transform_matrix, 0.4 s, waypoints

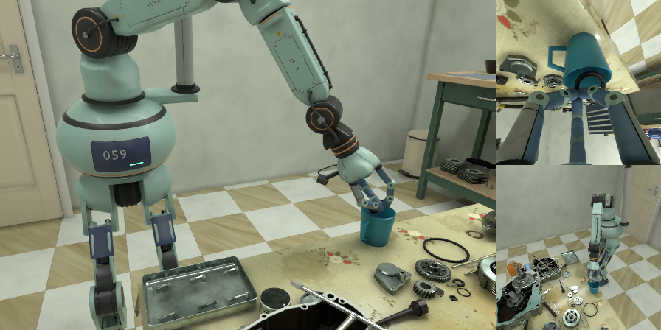R 440 546 106, 34 47 -81, -35 87 36, 2, tips 0 -9 143, 8 3 143, -8 2 143. Camera 988 -1 474, -87 34 -36, 36 93 0
matrix: -0.874 -0.351 0.337 0.440 -0.165 0.866 0.473 0.546 -0.458 0.357 -0.814 0.106; gripper: 0.002; thumb: 0.000 -0.009 0.143; index: 0.008 0.003 0.143; middle: -0.008 0.002 0.143

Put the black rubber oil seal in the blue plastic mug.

matrix: -0.873 -0.351 0.339 0.440 -0.164 0.865 0.474 0.546 -0.460 0.358 -0.813 0.103; gripper: 0.000; thumb: 0.000 -0.006 0.141; index: -0.001 0.000 0.138; middle: 0.001 0.000 0.138
